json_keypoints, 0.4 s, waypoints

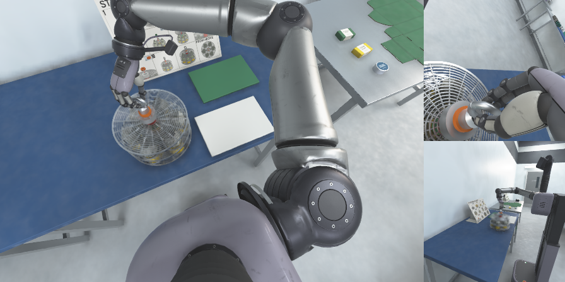R 443 37 243, 0 -1 -100, -60 80 -1, 11, tips 13 26 105, 18 49 105, 4 50 105, -11 50 103. Base. Head -24 67. Camera 104 -24 645, 36 -16 -92, -41 -91 0
{"arm": {"points": [442.8, 37.6, 362.5, 452.2, 24.2, 242.7, 433.8, 48.8, 242.4], "thumb": [12.7, 26.1, 104.9], "index": [18.0, 49.2, 105.4], "middle": [3.7, 49.5, 105.4], "ring": [-10.9, 50.3, 102.7]}, "base": [0.0, 0.0, 0.000], "head": [-0.418, 1.171]}

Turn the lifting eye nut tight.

{"arm": {"points": [443.5, 36.8, 362.3, 449.6, 27.5, 242.4, 437.8, 43.6, 242.2], "thumb": [12.8, 35.5, 104.9], "index": [18.0, 41.4, 105.5], "middle": [3.7, 41.6, 105.5], "ring": [-10.7, 50.5, 101.8]}}
